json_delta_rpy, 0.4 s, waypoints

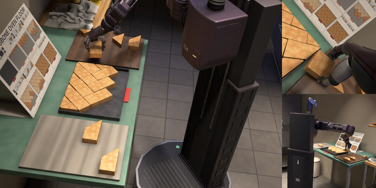R 339 -412 879, 0 0 -100, 94 -35 0, 49, tips 13 7 105, 20 69 105, 5 69 105, -8 34 49, -18 35 43. Base. Camera 889 937 1876, -39 -65 -65, -89 45 8

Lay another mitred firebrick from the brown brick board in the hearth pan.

{"arm": {"position": {"x": 28.9, "y": 76.5, "z": 0.4}, "rotation": {"roll": -0.2, "pitch": 0.1, "yaw": 29.4}, "grip": 0.43, "thumb": {"thumb_x": 0.9, "thumb_y": 18.4, "thumb_z": -2.1}, "index": {"index_x": -0.6, "index_y": -9.7, "index_z": -0.8}, "middle": {"middle_x": -0.7, "middle_y": -10.1, "middle_z": -1.9}, "ring": {"ring_x": 0.0, "ring_y": 0.9, "ring_z": -0.9}, "little": {"little_x": 0.3, "little_y": 0.0, "little_z": -0.1}}, "base": {"forward": 0.1, "left": -0.1, "turn_left": 0.0}}
